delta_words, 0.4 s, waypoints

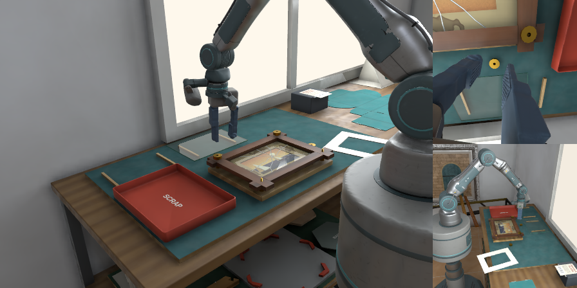R -23 455 1088, -5 100 -2, -95 -6 -30, 38. Base. Camera 557, -2 40 91, 100 6 0

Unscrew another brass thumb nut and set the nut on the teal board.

R left 1 up 1 near 25 tipaway 1 cw 51 B500500500
